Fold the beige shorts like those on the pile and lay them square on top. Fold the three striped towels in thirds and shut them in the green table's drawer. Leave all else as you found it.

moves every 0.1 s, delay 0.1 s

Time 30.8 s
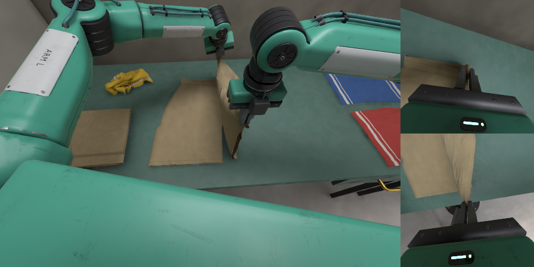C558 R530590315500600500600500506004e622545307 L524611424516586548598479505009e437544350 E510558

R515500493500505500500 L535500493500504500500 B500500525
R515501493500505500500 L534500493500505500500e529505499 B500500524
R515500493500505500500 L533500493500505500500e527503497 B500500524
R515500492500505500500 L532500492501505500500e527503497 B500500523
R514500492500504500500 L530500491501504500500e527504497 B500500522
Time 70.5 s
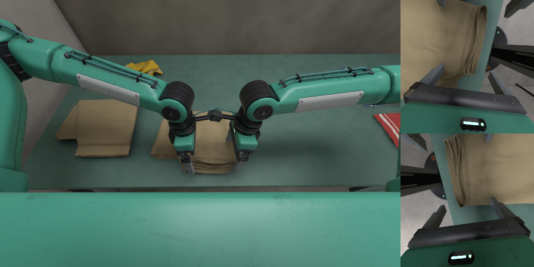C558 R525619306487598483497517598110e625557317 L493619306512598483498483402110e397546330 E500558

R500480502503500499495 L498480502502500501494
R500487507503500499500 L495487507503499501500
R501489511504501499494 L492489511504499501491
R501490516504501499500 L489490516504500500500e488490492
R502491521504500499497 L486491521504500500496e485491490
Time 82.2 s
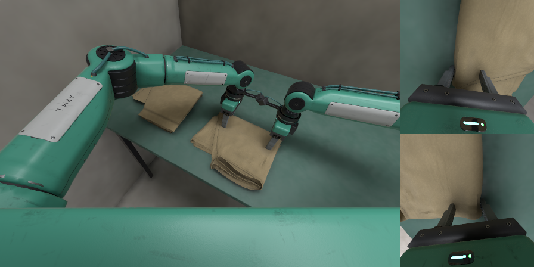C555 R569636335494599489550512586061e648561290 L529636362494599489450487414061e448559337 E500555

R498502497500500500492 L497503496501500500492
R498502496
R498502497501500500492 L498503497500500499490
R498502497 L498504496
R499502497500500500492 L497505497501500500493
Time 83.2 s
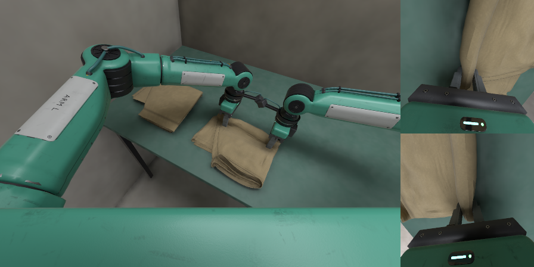C555 R567636332494599490550512586023e648561291 L527635360494599489450488414024e445558338 E500555

R499504496500500500491 L497507496500500500490
R498504496500500499491 L496507496500500500490
R498504496500500499493 L496508496500500500492
R498504496499500500493 L496508496500500500492e498498500
R499504496499500500494 L496508496500500501493e500500500
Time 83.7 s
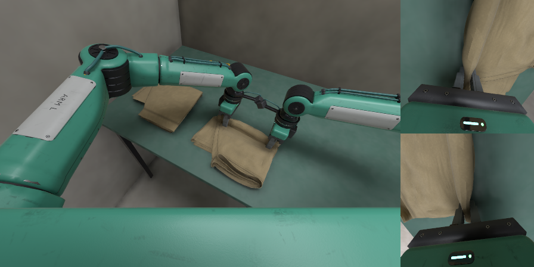C555 R567636331494599490550512586013e648561290 L527635358494599490450488414015e444558338 E500555

R499504497500500500494 L496508497500500501493
R499504498500500499494 L497507498500500500493
R500504498
hold
hold
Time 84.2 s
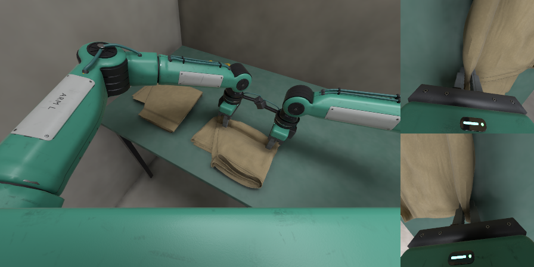C555 R566636331494599490550512586013e648561290 L527635358495599490450489414014e444557338 E500555

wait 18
R500500498 L496504499
R499495498 L496499499
R499489498 L496492498
R499482497500500500500 L496484497500500501500
R499477496 L496478497
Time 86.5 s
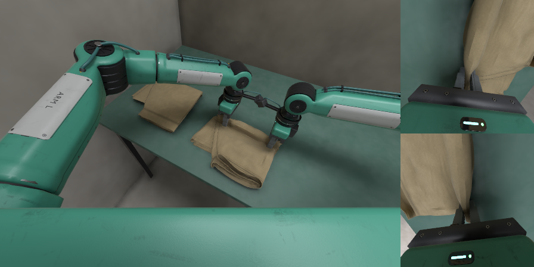C555 R566632330494599490550512586012e648560290 L526632357494599490450488414012e443556338 E500555

R499475496e500488499 L497475496e497485500
R498474496 L497474496e497483500
R497475495 L496474495e494483499
R496475494 L495475494e493485499
R495476493 L494476493e493487499
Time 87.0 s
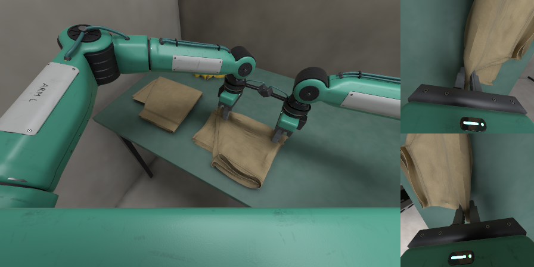C555 R565619328494599490550512586012e649555289 L525619355494599490450488414012e440548338 E500555

R493475493 L492475493e492486499
R492477491 L491476491e489485498
R490477490 L490476491
R489476489 L488476490
R489477489 L488476490
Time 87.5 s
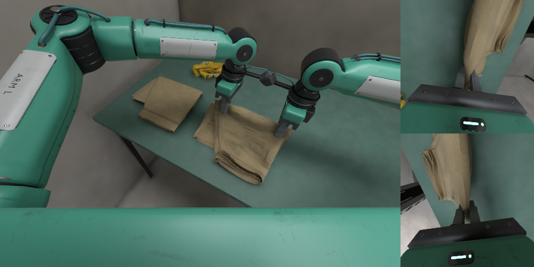C555 R561605324494599490550512586012e648550289 L521606351494599490449488414012e435540337 E500555

R488477489 L488477490
R488477490 L488477490
R488478491e494485507 L487477490
R488478491e494486507 L487477491
R487478491e494488508 L487478492
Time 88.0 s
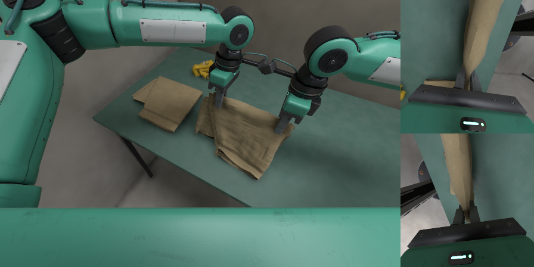C555 R555593320494599490550512586012e646545293 L515593346494599490450488414012e428534335 E500555

R487478492 L486479493
R486478493 L485478493e486485494
R485479493 L484479493
R484479493 L484479493
R483479494 L483479494
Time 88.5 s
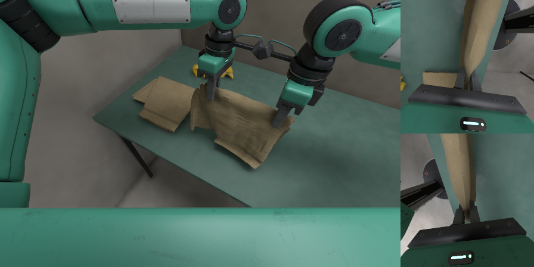C555 R548581316494599490550512586012e641538298 L507581342494599490449489414012e420527332 E500555

R483480494 L483480495
R485482495 L485482496
R487485496 L487485496
R491489496 L490489496
R494493497 L493493497
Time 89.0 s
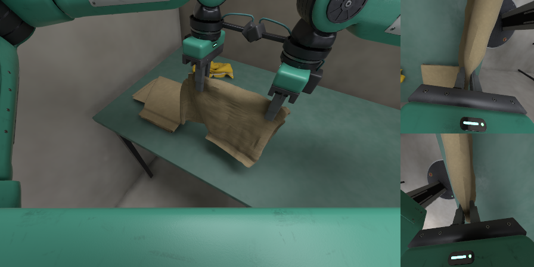C555 R540572314494599489550512586012e634531304 L500572340494599490449488415012e413523329 E500555

R497497498 L496497498
hold
R500500499
hold
hold
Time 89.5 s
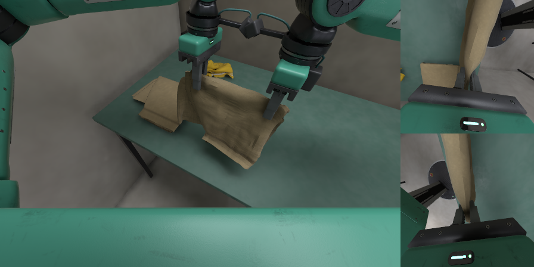C555 R539571314494599489550512586012e633530305 L499571340494599490449488415012e411522329 E500555

hold
hold
hold
hold
hold
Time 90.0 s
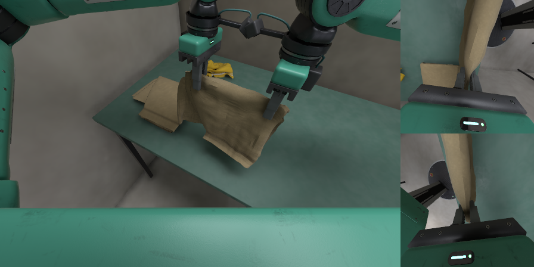C555 R539571314494599489550512586012e633530305 L499571340494599490449488415012e411522329 E500555

hold
hold
hold
hold
hold
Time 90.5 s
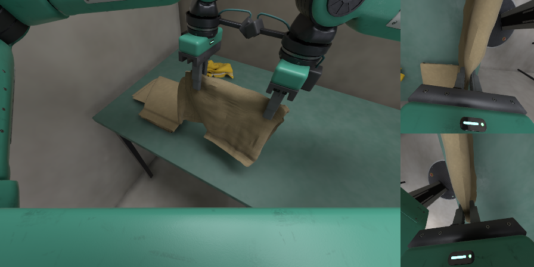C555 R539571314494599489550512586012e633530305 L499571340494599490449488415012e411522329 E500555

hold
hold
hold
hold
hold
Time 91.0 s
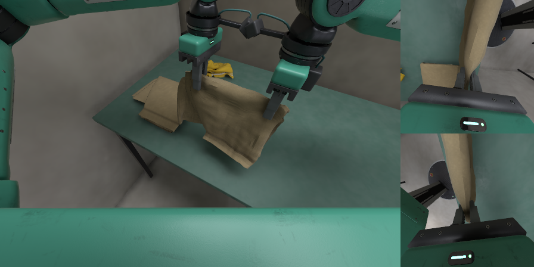C555 R539571314494599489550512586012e633530305 L499571340494599490449488415012e411522329 E500555

hold
hold
hold
hold
hold
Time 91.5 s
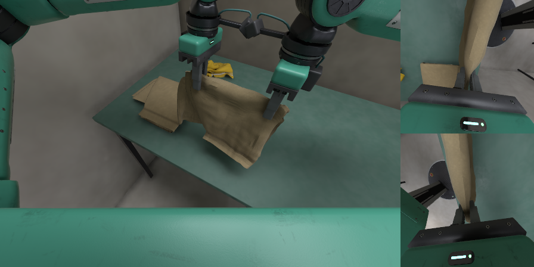C555 R539571314494599489550512586012e633530305 L499571340494599490449488415012e411522329 E500555

R496500501 L496500502
R491500504500500501500 L491500504500499501500e495498498
R486500508 L485500507e491499497
R482500510 L481499510500500501500e488500496
R478500512500500501500e481494515 L477500512500500501500
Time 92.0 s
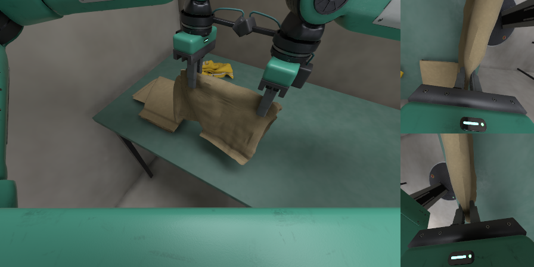C555 R535571316494599489550513586012e630530308 L494571342493599490450488414012e409522328 E500555

R475500514 L475500513500500502500
R474499515 L474500514501500502500
R475500515500500501500 L474500514501500502500
R475499515 L474500514500500502500
R475499515500500501500 L474500514500500502500
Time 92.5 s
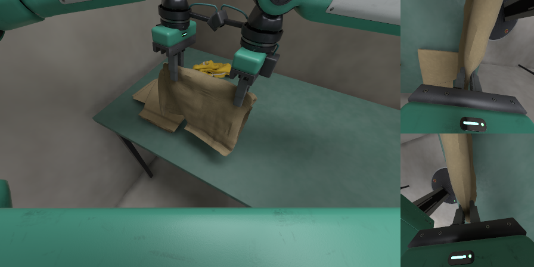C555 R522571325492599489550514585012e619528316 L481571350491599490450487414012e400523325 E500555

R474499515 L474500514501500502500
R474500515500500502500e477498512 L474499515501499502500e487498493
R475500515e478498511 L474499514500500502500
R475499515e477499511 L475499514500500502500
R475499515500500501500e476500511 L475500514501500503500
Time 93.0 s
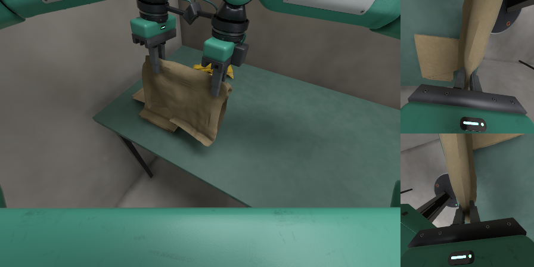C555 R509571333491599488550515585012e606527324 L467570358488599490450485414012e393524322 E500555

R475500515e476500510 L474500514e491495493
R475500515e476500510 L474500514501500502500e491489491
R474499515501500502500e475500509 L474500515e492493493
R473500516e474501509 L472500516501500502500
R470501518e470501509 L469501517
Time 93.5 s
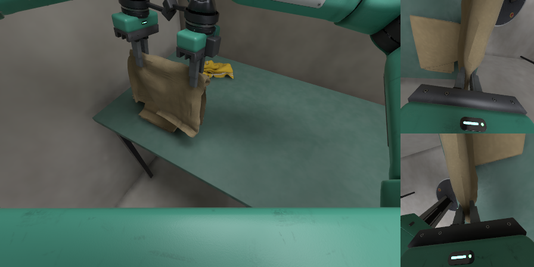C555 R495571342489599488550515585012e593526329 L454571367485599491451485414012e387522318 E500555

R468501519e467501508 L468502518
R467502519e464503508 L467502519501500502500
R469503518e467503506 L469503518
R473503517e470503505 L472504516
R478504514501500501500e475505504 L477505513501500501500
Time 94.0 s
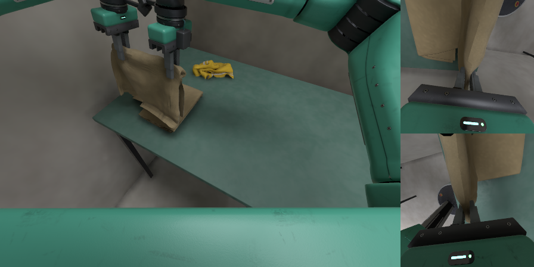C555 R478572352489599488550515585012e575527333 L437572377483598492451485414012e382524315 E500555

R483506511e481506503 L482506511501499502500
R491509508e490506502 L490509507
R498512506500500501500e497507502 L498512505501500501500
R503517505e503509502 L503517504
R505520505 L504520505
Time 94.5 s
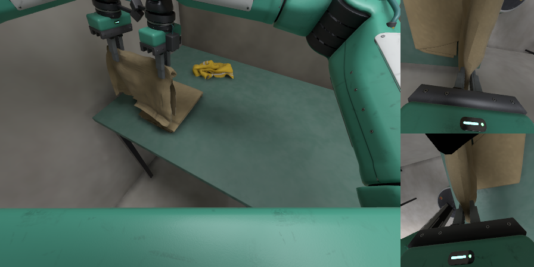C555 R472577358488599489549516586012e567530335 L430577382482598493452485414012e380527315 E500555

R504516504 L504517504
R503512502 L503512503
R502506500 L501506501
hold
hold
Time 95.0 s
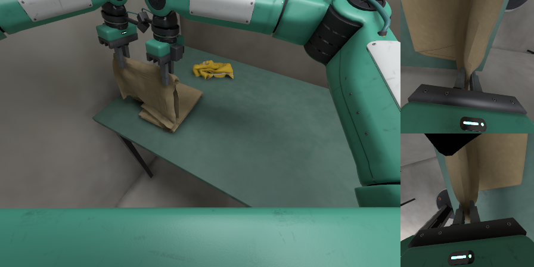C555 R473584360488599489549516586012e568534336 L432584384482598493452485414012e382530317 E500555

hold
hold
hold
hold
hold
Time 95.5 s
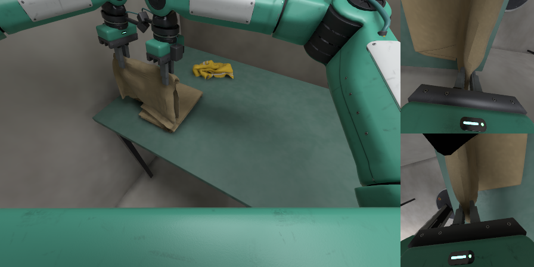C555 R473584360488599489549516586012e568534336 L432584384482598493452485414012e382530317 E500555

hold
hold
hold
hold
hold
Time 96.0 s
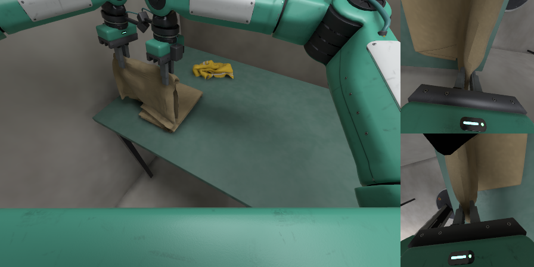C555 R473584360488599489549516586012e568534336 L432584384482598493452485414012e382530317 E500555

hold
hold
hold
hold
hold
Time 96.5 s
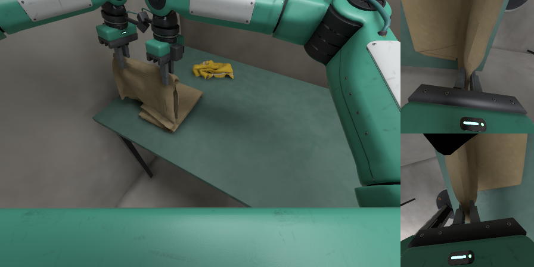C555 R473584360488599489549516586012e568534336 L432584384482598493452485414012e382530317 E500555

hold
hold
R502502501 L502502501
R504505504 L503505503
R506508507 L505508507
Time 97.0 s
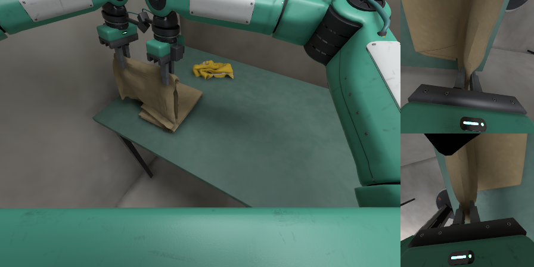C555 R474584360488599489549515586012e568534336 L432585384482598493452485414012e382530317 E500555

R508510509 L507511510
R509513511 L509513512
R510515513 L509515513
R509516513 L509516513
R509516513 L509516513
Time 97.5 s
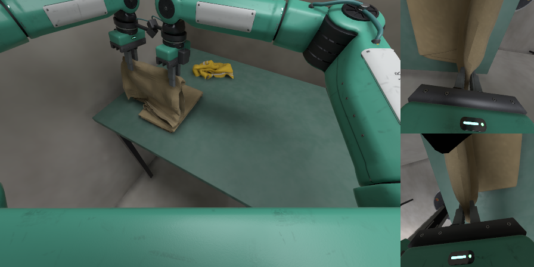C555 R478591367488599489549516585012e570539337 L436591391482598492452485414012e387534321 E500555

R509516513e502507501 L509516514
R510515514e502508501 L509516514
R510516514e502509501 L509516514
R509516514e503509500 L509515514
R509516513 L508516514
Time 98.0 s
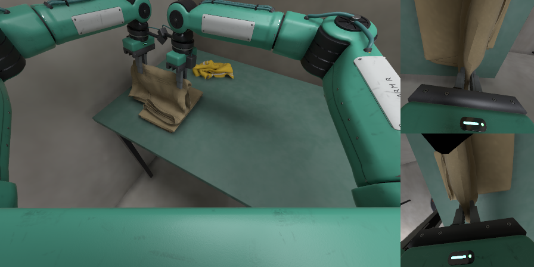C555 R482600374488599489549516586012e571544337 L441600398482598492452485414012e395539327 E500555

R509516513 L508516513
R509516513 L508516513e520506509
R509516513 L509516513e521508509
R509517513 L509516514e521511508
R509517513 L508517513
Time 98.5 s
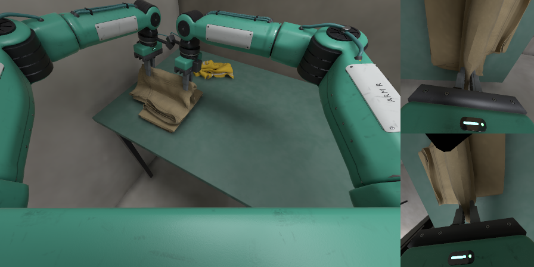C555 R487608382488599489549516586012e571548337 L445608406482598492452485414012e405543332 E500555

R509518513501500500500 L508518513
R509517512 L508517513501500500500
R508518512 L508518512
R508517512 L507517512501500500500
R507515510501500499500 L507516510
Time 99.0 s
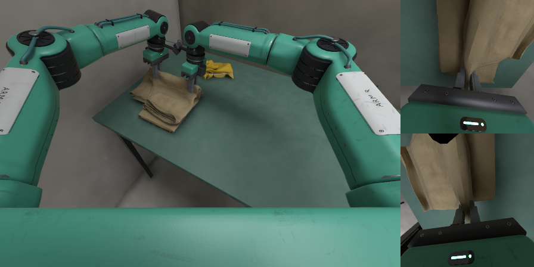C555 R491618390488599489549515586012e571554338 L449618413483598493452485414012e416550335 E500555

R506514508 L506513509502500500500
R504510505 L503510506
R503506503e498502500 L502506503
R501503501e499499499 L501504501
hold
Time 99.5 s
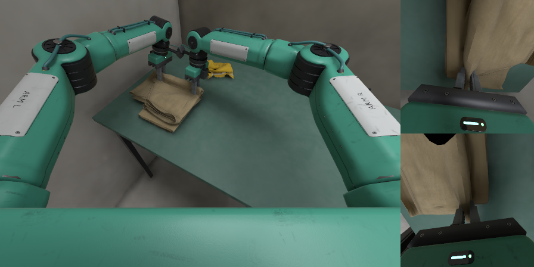C555 R493623393489599490550514586012e569557338 L452623417483598494452487413012e423555337 E500555

R500500499
hold
hold
R500504500501500500500 L499504500
R499508501502500499508 L499507501502501499508
R500509503503500498500 L499508501503501499500
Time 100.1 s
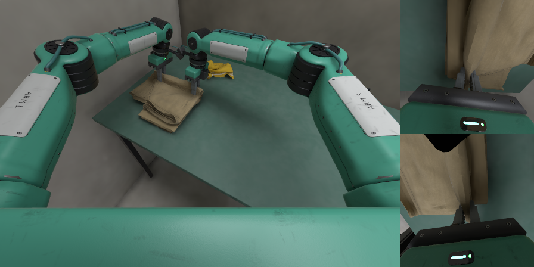C555 R493624394489599491550513586012e569558338 L451624418483598494452487413012e424556337 E500555

R501506504503500498523 L499506502503500499524
R502503505503500498500 L502503505503500498500
R504500506503500499529 L504500507503500498528
R505497507503500499500 L505497507503501498500
R505495507504500498530 L506495507504501498530
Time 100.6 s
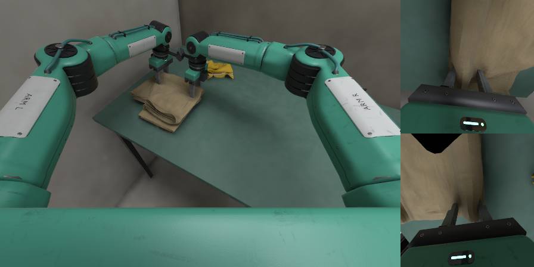C555 R494627396492600496550508586057e568558338 L452627420486599500451493413057e423557337 E500555

R505491507505500497500 L506491507505501498500
R505486506506501497511 L506486506506501497512
R505481504505501497500e502494501 L505481503505501497500e492487499
R504479500504500498500 L504479499504500498500
R504480498503500498500e505480498 L504479497503500498500
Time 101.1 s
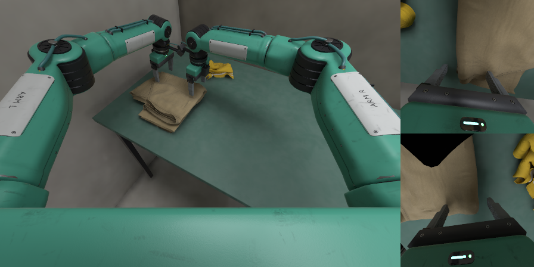C555 R497621400497600504551498586095e569555338 L455621424490599508449502414095e421554336 E500555

R506481496e506478498 L505480496
R508479494501500499500 L504480495501500499500
R510480493501500500500 L505480494
R511481492501500499500 L505483493501500499500
R512482490501500499500 L505482492502500499500
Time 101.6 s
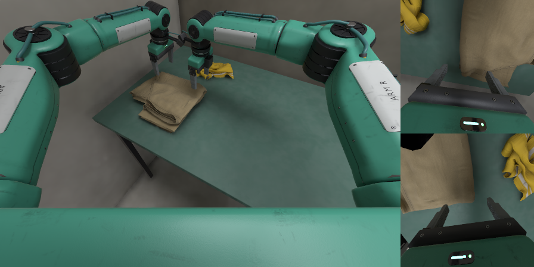C555 R500610398499600508551494586095e574546337 L457610422493599511449506414095e416548335 E500555

R512485490 L504484491e493489497
R511487491501500500500 L504487491e495488496
R508492493501500499500 L503491493e497493497
R506494495 L501495494500500499500
hold
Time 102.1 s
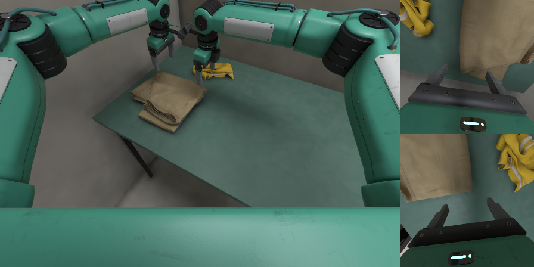C555 R506602394500599510551491586095e582541335 L459602419493599513449508414095e412542334 E500555

L500499498
hold
L501500499
hold
hold
hold
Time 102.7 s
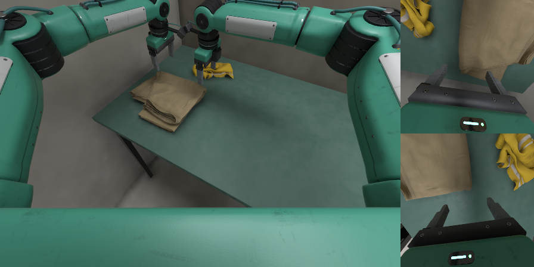C555 R506602394500600510551491586095e583540335 L460601418494599513449509414095e411541333 E500555

L501500499
hold
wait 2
R503500500501502500500 L501500500501498499500
R507500502501505500496 L503500502501496498496
R511500504501508501500e505497499 L505500504501493497500
